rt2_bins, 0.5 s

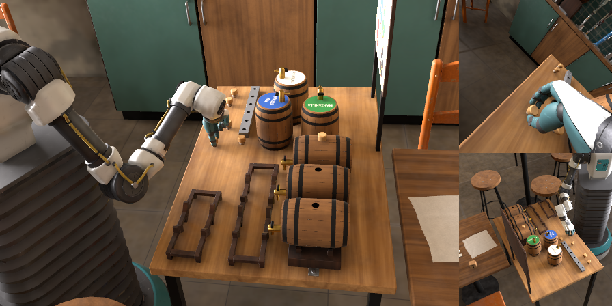R 474 -250 28, 0 0 -100, 76 65 0, 20, tips 15 29 125, 24 65 125, 6 64 126, -10 40 66, -22 39 59. Base. Camera -405 -1150 918, 58 55 -60, 63 -77 -10

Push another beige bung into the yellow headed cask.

0 128 128 128 128 128 128 205 128 126 128 127 125 128 128 129 128 128 128 128 128 128 128 128 128 128
